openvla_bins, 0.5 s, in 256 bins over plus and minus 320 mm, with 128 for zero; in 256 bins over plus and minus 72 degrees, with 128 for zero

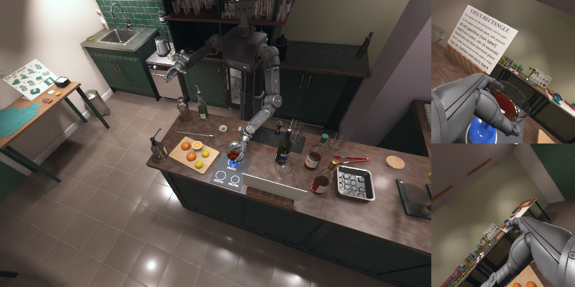R -247 -416 1246, 33 78 -53, -94 32 -12, 81, tips 13 -23 96, 17 101 97, 3 102 98, -11 102 95, -23 96 79. L 106 74 1249, -82 56 6, -42 -68 60, 73, tips 12 5 104, 17 -86 105, 4 -76 106, -10 -75 102, -23 -76 91. Base. Camera 1141, -10 -61 -79

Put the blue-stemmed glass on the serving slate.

128 128 128 128 128 128 255 128 128 128 128 128 128 128 128 128 128 128 128 128 128 128 128 128 128 128 128 128 250 128 138 127 128 123 127 128 123 128 128 127 128 128 127 128 128 128 128
